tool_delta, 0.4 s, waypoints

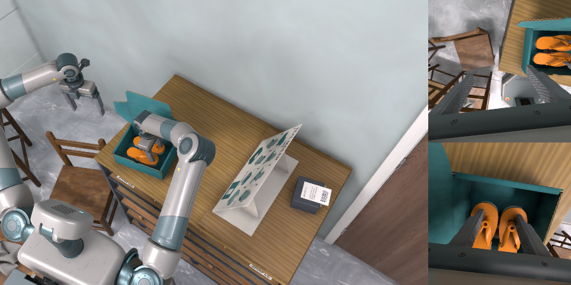R -257 1482 877, 2 100 5, -37 6 -93, 66. L -515 1277 959, 0 100 0, 98 0 -21, 110. Base. Camera 1544, 0 85 53, 100 0 0

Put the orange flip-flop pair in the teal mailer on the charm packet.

R500500511500500500523 L500500500500500500500 B500500500
